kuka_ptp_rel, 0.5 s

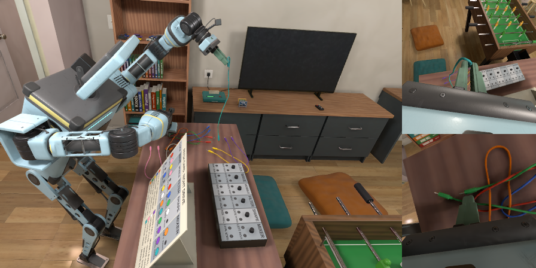R joints 128 -11 -100 83 -74 45 -13, 380 261 21, -13 55 -82, 98 21 -2, 0. L joints -9 146 78 70 93 -76 35, 649 262 465, 79 -1 -62, -1 -100 0, 7. Torso joints 344. Base. Camera 844 -774 781, -22 80 -55, 95 30 7

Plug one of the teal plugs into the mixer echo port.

R: GRIP(0.3)
L: GRIP(0.0)
